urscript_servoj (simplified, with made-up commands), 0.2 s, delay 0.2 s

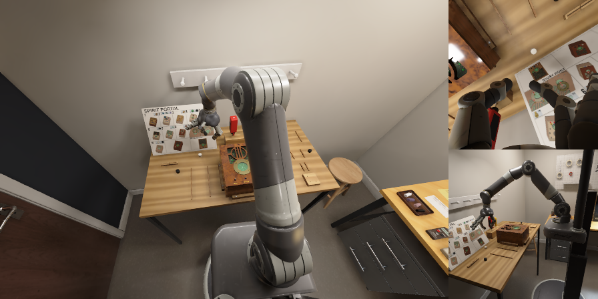R joints -10 36 7 88 -17 61 -59, 665 177 179, 7 8 -99, 51 85 10, 33, tips 0 -34 175, 30 124 157, 0 22 176, -30 124 157. Torso joints 859. Base. Head -5 50. Camera 16 150 823, 63 -6 -77, -9 -100 0
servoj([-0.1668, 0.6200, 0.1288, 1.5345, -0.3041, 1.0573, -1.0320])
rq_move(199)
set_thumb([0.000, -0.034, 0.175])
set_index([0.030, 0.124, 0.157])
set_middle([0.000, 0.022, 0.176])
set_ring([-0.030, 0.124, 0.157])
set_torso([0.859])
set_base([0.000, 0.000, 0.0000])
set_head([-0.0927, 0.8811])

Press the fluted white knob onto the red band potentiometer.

servoj([-0.1737, 0.6682, 0.1692, 1.5238, -0.3307, 1.0397, -1.1389])
rq_move(196)
set_thumb([0.000, -0.031, 0.176])
set_index([0.030, 0.125, 0.157])
set_middle([0.000, 0.029, 0.178])
set_ring([-0.030, 0.125, 0.157])
set_base([0.000, 0.000, 0.0002])
set_head([-0.0943, 0.8807])
